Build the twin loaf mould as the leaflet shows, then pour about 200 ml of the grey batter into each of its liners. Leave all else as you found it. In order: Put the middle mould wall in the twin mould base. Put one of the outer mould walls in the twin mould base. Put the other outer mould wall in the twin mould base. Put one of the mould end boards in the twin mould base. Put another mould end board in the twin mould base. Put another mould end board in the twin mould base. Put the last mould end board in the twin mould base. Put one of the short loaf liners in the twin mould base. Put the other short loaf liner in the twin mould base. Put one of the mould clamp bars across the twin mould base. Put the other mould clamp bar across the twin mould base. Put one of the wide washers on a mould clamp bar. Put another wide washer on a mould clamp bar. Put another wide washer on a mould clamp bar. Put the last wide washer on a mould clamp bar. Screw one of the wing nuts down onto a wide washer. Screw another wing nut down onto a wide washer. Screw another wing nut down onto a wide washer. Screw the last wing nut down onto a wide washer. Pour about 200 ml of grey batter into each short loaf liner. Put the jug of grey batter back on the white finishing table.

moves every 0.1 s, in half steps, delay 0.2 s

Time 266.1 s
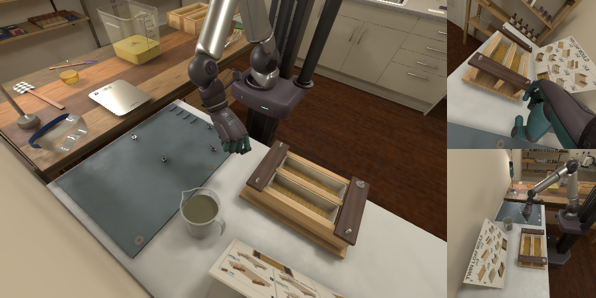C549 R512625360501600500565499424020t516522606i517571607m506544574r490540566l479539559e513525448

R458612513499520502500
R479606509
R490592504
R498562504
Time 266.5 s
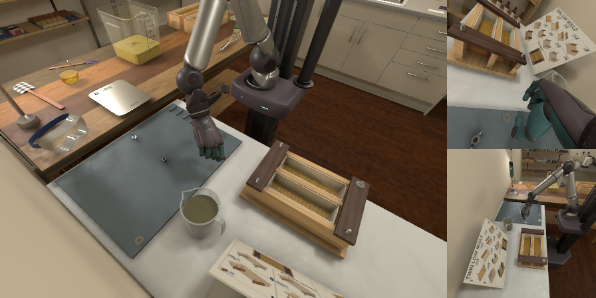C549 R499642363501600500547499412020t516522606i517571607m506544574r490540566l479539559e501532447

R501534503
hold
hold
hold
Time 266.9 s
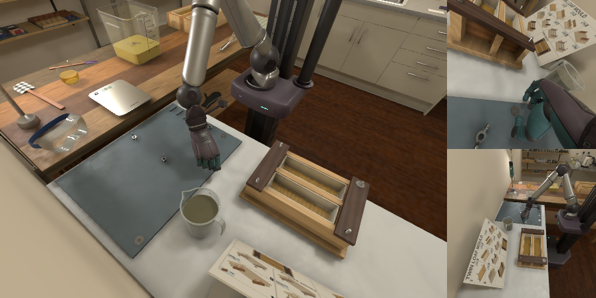C549 R498652363500600499546499411020t516522606i517571607m506544574r490540566l479539559e496536445

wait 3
R502498501
hold
hold
R498508499502502501500
R496518498
R498526499
